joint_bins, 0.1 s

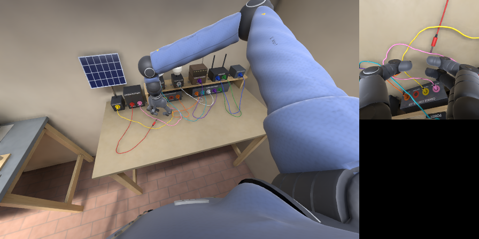R joints 104 23 -113 112 -71 -6 117, 716 -45 948, 18 -5 -98, 48 87 4, 29, tips 0 -27 159, 15 25 160, -15 25 160. Torso joints 735. Base. Head -15 49. Camera 133 -25 1547, 63 -17 -76, -26 -97 0

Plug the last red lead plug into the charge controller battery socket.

124 122 127 125 129 124 132 49 128 128 128 128 128 128 128 128 128 128 128 128 128 128 128
